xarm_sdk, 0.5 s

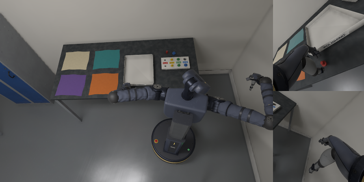R 373 -483 336, 0 0 -100, 100 0 0, 96, tips 15 -12 123, 21 106 124, 4 106 125, -13 107 122, -28 104 102. L 214 541 62, 0 0 -100, -95 -32 0, 41, tips 14 -19 125, 24 -74 126, 7 -75 126, -10 -40 66, -21 -39 60. Base. Camera -574 76 1734, 42 21 -88, 27 -96 -9
right.set_servo_cartesian([372.7, -483.0, 335.9, 180.0, -0.1, 90.1])
right.set_gripper_position(850)
right.move_thumb(14.9, -12.0, 123.1)
right.move_index(21.1, 105.6, 124.2)
right.move_middle(3.9, 106.2, 125.3)
right.move_ring(-12.6, 106.7, 121.6)
right.move_little(-28.2, 104.4, 102.2)
left.set_servo_cartesian([213.7, 541.3, 61.9, -179.9, -0.2, -71.3])
left.set_gripper_position(360)
left.move_thumb(14.4, -18.9, 124.6)
left.move_index(23.8, -74.3, 125.5)
left.move_middle(6.5, -74.8, 125.6)
left.move_ring(-9.8, -40.0, 66.4)
left.move_little(-21.1, -38.7, 59.7)
base.move(0.0, 0.0, 0.0)

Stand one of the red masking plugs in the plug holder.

right.set_servo_cartesian([373.5, -482.9, 335.7, 180.0, -0.1, 90.0])
left.set_servo_cartesian([213.2, 542.8, 42.4, -180.1, 0.1, -71.2])
left.set_gripper_position(359)
left.move_thumb(14.5, -18.9, 124.7)
left.move_middle(6.5, -74.9, 125.6)
left.move_ring(-9.9, -39.9, 66.2)
left.move_little(-20.8, -38.6, 59.8)
